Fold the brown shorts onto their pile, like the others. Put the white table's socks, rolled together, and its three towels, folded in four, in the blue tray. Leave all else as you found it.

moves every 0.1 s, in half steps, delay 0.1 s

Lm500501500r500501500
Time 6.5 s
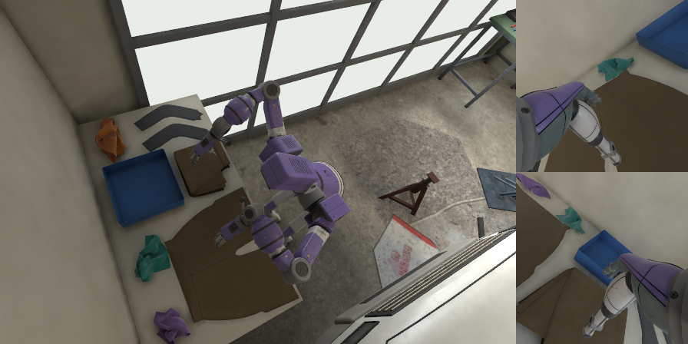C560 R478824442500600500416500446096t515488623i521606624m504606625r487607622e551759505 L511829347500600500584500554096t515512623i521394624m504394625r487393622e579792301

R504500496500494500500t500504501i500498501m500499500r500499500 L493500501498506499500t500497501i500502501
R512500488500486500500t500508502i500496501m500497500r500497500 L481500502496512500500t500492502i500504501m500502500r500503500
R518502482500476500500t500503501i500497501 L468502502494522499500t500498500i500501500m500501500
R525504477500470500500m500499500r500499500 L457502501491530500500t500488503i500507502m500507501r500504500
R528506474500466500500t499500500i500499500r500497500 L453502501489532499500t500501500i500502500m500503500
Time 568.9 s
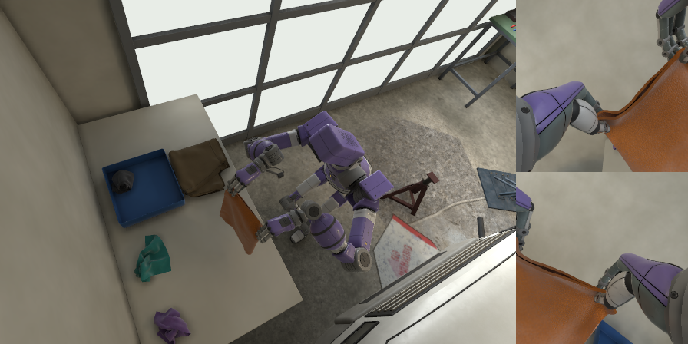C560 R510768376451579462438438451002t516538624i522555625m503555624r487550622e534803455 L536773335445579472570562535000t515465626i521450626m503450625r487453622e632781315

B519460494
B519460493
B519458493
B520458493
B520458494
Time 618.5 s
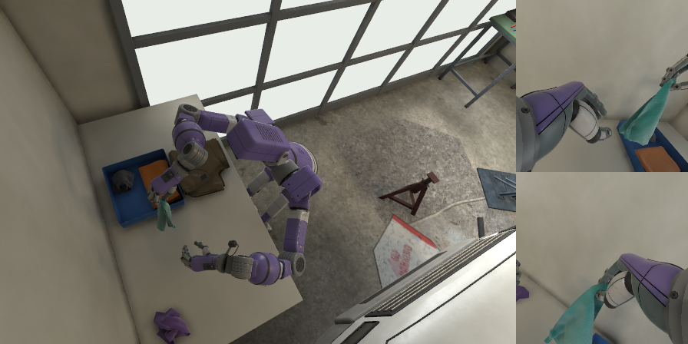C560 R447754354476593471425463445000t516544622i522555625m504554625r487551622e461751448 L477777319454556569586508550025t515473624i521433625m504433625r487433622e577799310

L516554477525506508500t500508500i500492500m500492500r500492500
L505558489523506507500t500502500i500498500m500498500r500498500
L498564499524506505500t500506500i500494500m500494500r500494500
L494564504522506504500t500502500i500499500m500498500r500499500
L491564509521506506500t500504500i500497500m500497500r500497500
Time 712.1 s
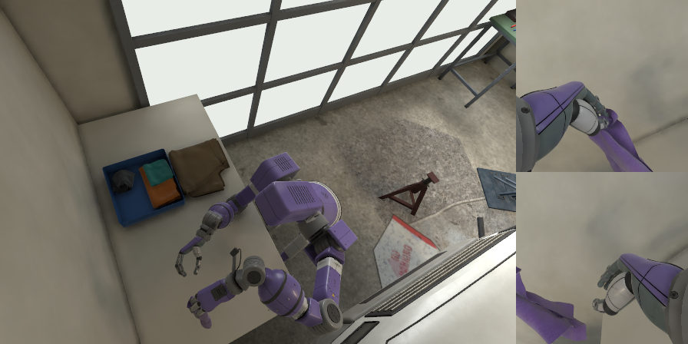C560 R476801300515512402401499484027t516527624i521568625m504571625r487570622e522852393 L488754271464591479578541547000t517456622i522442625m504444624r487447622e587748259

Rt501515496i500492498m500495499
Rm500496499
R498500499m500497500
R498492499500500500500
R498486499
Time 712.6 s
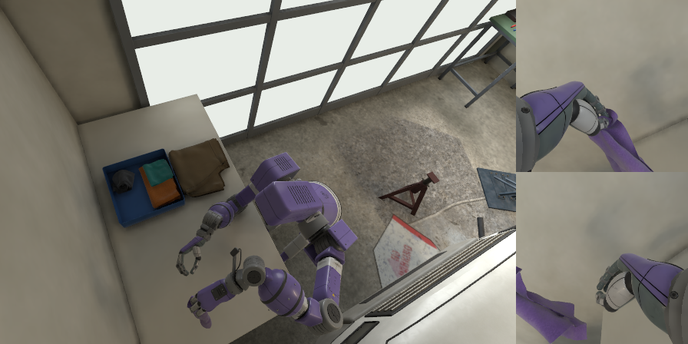C560 R476800301516512402401499484005t517542620i521559623m504564624r487570622e522851393 L488754271464591479578541547000t517456622i522442625m504444624r487447622e587748259

R498482499
R500488500
hold
hold
R500500500
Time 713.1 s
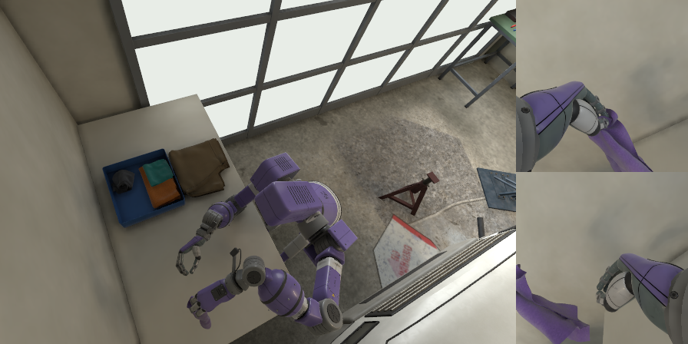C560 R476798300515512402401499484004t517543620i521559623m504564624r487570622e521851391 L487754271464591479578541547000t517456622i522442625m504444624r487447622e587748259

R500500500t498484504i500507502m500503501r500498500
Rt498482504i500510502m500505501r500501500
Rt499486503i500508502r500501500
Rr500501500
Rt500498501
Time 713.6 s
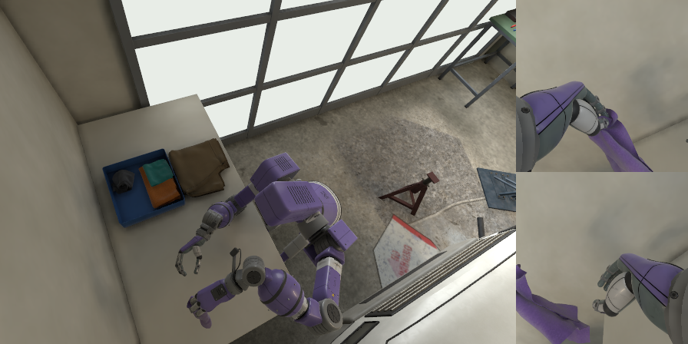C560 R476798300515512402401499484028t515526624i521569625m504569625r487570622e521851391 L487754271464591479578541547000t517456622i522442625m504444624r487447622e587748259

hold
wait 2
Re470488534
Re440472566
Re430456579
Re432448574
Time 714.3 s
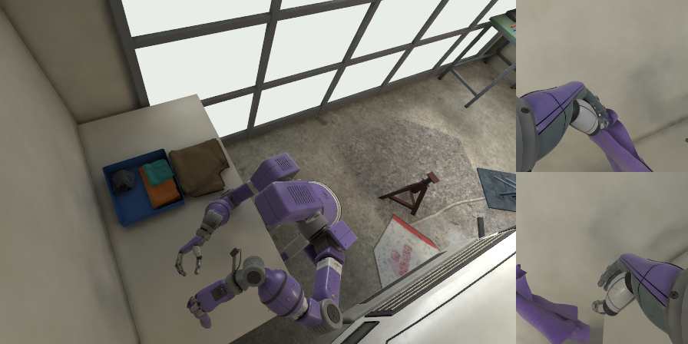C560 R476798300515512402401499485029t515524625i521569625m504569625r487570622e515848398 L487754271464591479578541547000t517456622i522442625m504444624r487447622e587748259

Re435442568
Re439436559
Re442430554
Re448428546
R500500500e456428539
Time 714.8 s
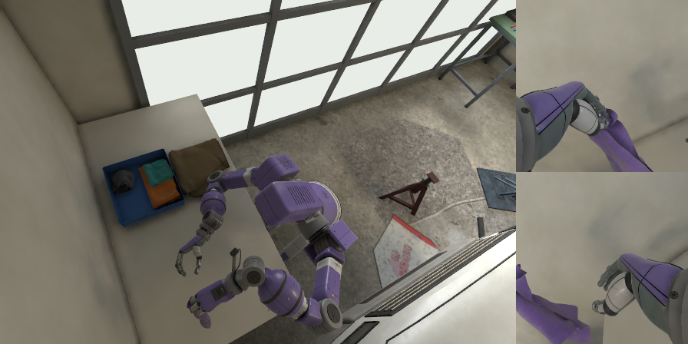C560 R476798300515512402401499485029t515525625i521569625m504569625r487570622e499833414 L487754271464591479578541547000t517456622i522442625m504444624r487447622e587748259

Re462428532
Re465428525
Re467430522
Re472432515
Re476432513
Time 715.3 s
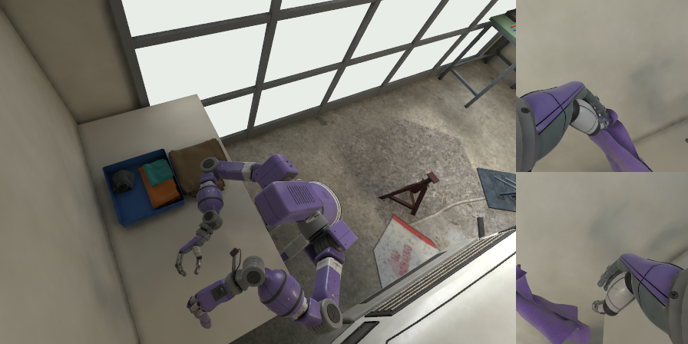C560 R476798300515512402401499485029t515525625i521569625m504569625r487570622e487811423 L487754271464591479578541547000t517456622i522442625m504444624r487447622e587748259

Re479432510
Re485444508
hold
hold
hold
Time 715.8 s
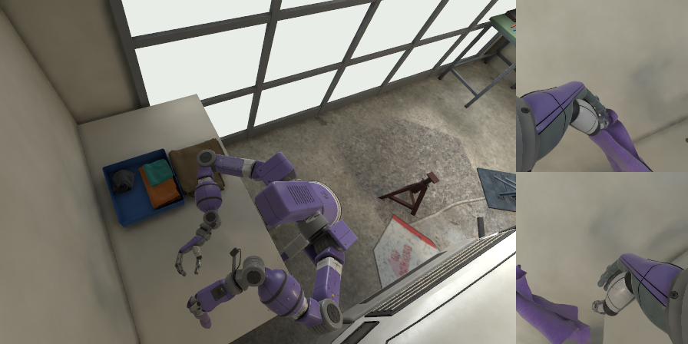C560 R476798300515512402401499484029t515525625i521569625m504569625r487570622e484800424 L487754271464591479578541547000t517456622i522442625m504444624r487447622e587748259

R496500500496496498500t500502500r500498500 L497492505
R492500498493490496500t501500500r500499500 L493482510499500502500
R487502498491486496500e508520511 L488472514
R484504496487482494500t500499500m500501500r500501500e512530508 L487470518498500504500
R483504498486480493500t500499500e513534506 L488466519
